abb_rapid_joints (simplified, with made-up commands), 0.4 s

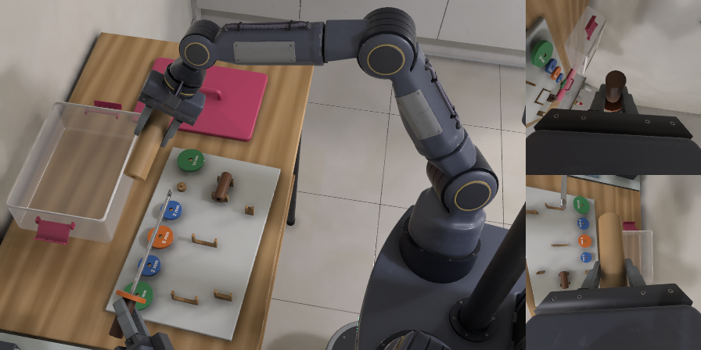R joints -23 38 -18 64 9 56 83, 647 -86 297, 39 33 -86, 89 10 45, 43. L joints 74 80 77 102 22 18 -7, 584 218 184, 71 -70 7, 25 35 90, 25. Torso joints 503. Base. Camera 202 624 1303, 17 -55 -81, -95 -30 0
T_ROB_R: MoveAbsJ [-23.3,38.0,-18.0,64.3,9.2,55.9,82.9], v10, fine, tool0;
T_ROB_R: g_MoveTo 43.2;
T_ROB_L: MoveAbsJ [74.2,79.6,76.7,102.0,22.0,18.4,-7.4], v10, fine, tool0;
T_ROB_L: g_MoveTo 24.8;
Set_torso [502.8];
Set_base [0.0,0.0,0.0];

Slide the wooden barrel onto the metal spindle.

T_ROB_R: MoveAbsJ [-24.7,35.0,-18.6,68.7,8.2,54.6,83.2], v50, fine, tool0;
T_ROB_R: g_MoveTo 37.2;
T_ROB_L: MoveAbsJ [74.3,79.7,76.7,102.1,22.0,18.4,-7.4], v10, fine, tool0;
T_ROB_L: g_MoveTo 0.0;
Set_base [0.0,0.1,0.0];
